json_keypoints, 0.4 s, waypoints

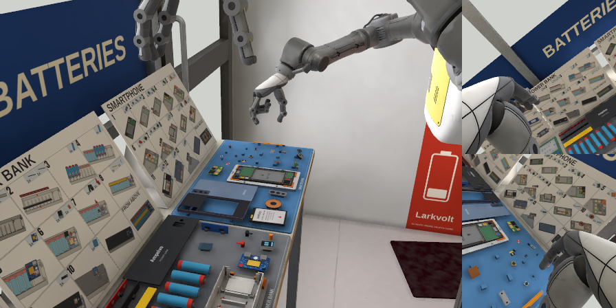R 546 -266 959, -8 15 -98, 87 50 0, 40, tips 13 12 130, 16 89 131, 7 47 80, -11 43 71. L 483 505 1346, 0 0 -100, -100 0 0, 104, tips 9 10 133, 25 -112 135, 6 -113 135, -11 -113 131. Base. Camera 299 1016 1464, 25 -87 -43, -96 -27 -1
{"right": {"points": [556.1, -284.6, 1077.2, 520.3, -281.1, 958.9, 572.0, -251.5, 959.1], "thumb": [12.6, 12.0, 130.3], "index": [16.4, 88.6, 130.6], "middle": [6.6, 47.0, 80.2], "ring": [-10.9, 43.2, 71.3]}, "left": {"points": [483.5, 505.0, 1466.1, 421.4, 504.9, 1346.2, 545.1, 505.0, 1346.0], "thumb": [8.8, 9.9, 133.1], "index": [24.9, -112.5, 134.8], "middle": [6.5, -112.6, 135.3], "ring": [-11.4, -113.3, 131.3]}, "base": [0.0, 0.0, 0.000]}

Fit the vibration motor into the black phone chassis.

{"right": {"points": [584.3, -278.4, 1065.2, 557.8, -274.4, 946.6, 586.7, -249.0, 947.3], "thumb": [15.9, 25.8, 121.8], "index": [17.4, 72.1, 123.6], "middle": [6.4, 47.4, 80.5], "ring": [-10.9, 43.2, 71.2]}, "left": {"points": [483.3, 505.3, 1466.0, 421.2, 504.9, 1346.2, 544.9, 505.0, 1345.9]}, "base": [0.0, 0.1, 0.000]}
